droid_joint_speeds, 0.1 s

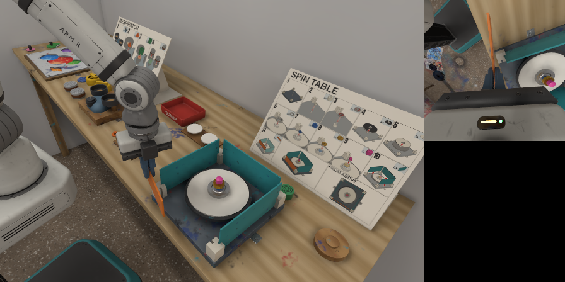R joints 61 10 127 0 44 -124, 245 -338 978, 0 1 -100, 88 -47 -1, 3. Torso joints 490. Base. Camera -61 -725 1443, 66 44 -61, 58 -81 4

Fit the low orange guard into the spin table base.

[0.23, 0.38, -0.50, -0.01, 0.10, -0.89, 1.00, 0.000, 0.000, 0.000, 0.00]
